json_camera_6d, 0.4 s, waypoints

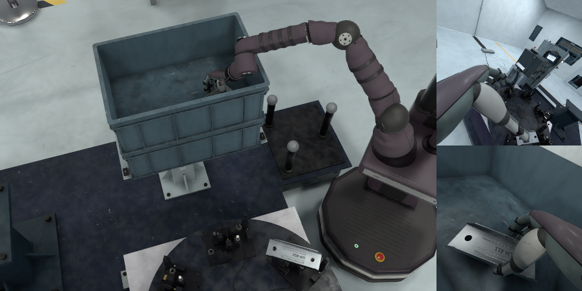R -16 -198 1803, -15 68 72, -66 -61 44, 65, tips 15 -5 141, 21 74 140, 4 75 140, -12 76 136, -28 76 121. L 660 287 1267, -87 10 48, 16 -86 48, 114, tips 15 24 137, 21 -109 141, 4 -109 141, -13 -110 136, -28 -111 118. Camera 1728, -2 -51 -86
{"right": {"position": [-0.016, -0.198, 1.803], "rotation": [-0.738, 0.405, -0.540, -0.658, -0.610, 0.442], "gripper": 0.065, "thumb": [0.015, -0.005, 0.141], "index": [0.021, 0.074, 0.140], "middle": [0.004, 0.075, 0.140], "ring": [-0.012, 0.076, 0.136], "little": [-0.028, 0.076, 0.121]}, "left": {"position": [0.660, 0.287, 1.267], "rotation": [-0.462, -0.497, -0.735, 0.160, -0.862, 0.482], "gripper": 0.114, "thumb": [0.015, 0.024, 0.137], "index": [0.021, -0.109, 0.141], "middle": [0.004, -0.109, 0.141], "ring": [-0.013, -0.110, 0.136], "little": [-0.028, -0.111, 0.118]}}

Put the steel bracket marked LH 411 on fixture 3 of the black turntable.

{"right": {"position": [-0.039, -0.273, 1.719], "rotation": [-0.742, 0.395, -0.542, -0.652, -0.616, 0.442], "gripper": 0.050, "thumb": [0.016, 0.024, 0.141], "index": [0.020, 0.055, 0.135], "middle": [0.004, 0.070, 0.138], "ring": [-0.012, 0.071, 0.135], "little": [-0.028, 0.074, 0.121]}, "left": {"position": [0.661, 0.287, 1.267], "rotation": [-0.461, -0.497, -0.736, 0.160, -0.862, 0.482], "gripper": 0.114, "thumb": [0.015, 0.024, 0.137], "index": [0.021, -0.109, 0.141], "middle": [0.004, -0.109, 0.141], "ring": [-0.013, -0.110, 0.136], "little": [-0.028, -0.111, 0.118]}}
